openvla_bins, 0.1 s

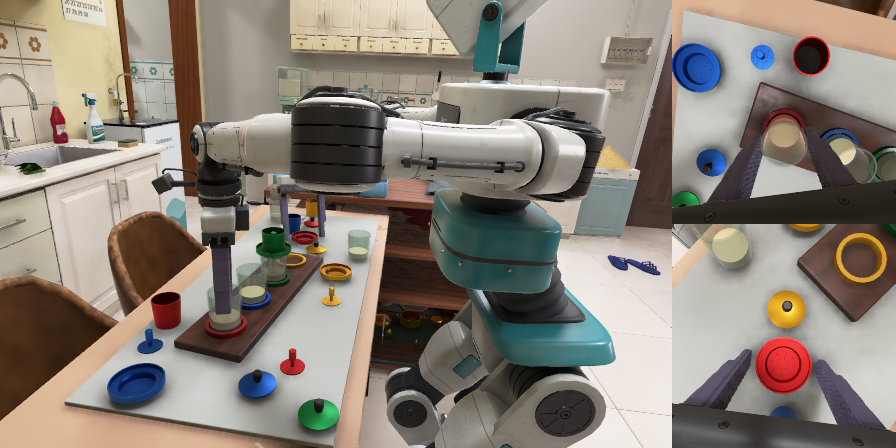R -88 29 1174, 6 99 8, -93 8 -36, 90. L -190 123 714, -4 95 32, -20 -32 92, 58. Base. Camera 439, 4 -95 -32

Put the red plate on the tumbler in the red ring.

128 128 128 128 128 128 140 128 128 128 128 128 128 140 128 128 128
